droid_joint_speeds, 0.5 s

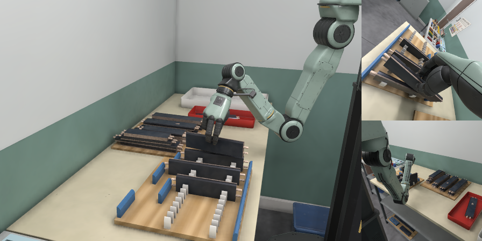R joints -19 14 126 26 -108 -44, 496 232 962, 16 -6 -99, 27 96 -1, 11, tips 20 40 148, 31 70 150, 9 70 150, -13 52 68. Torso joints 631. Base. Camera 416 1432 1443, 16 -93 -33, -98 -18 2

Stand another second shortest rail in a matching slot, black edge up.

[-0.13, 0.06, -0.22, 0.06, 0.10, -0.20, 1.00, 0.000, 0.000, 0.000, 0.000, 0.000, 0.000, 0.000, 0.000, 0.000, 0.000, 0.000, 0.000, 0.000, 0.000, 0.000, 0.000]
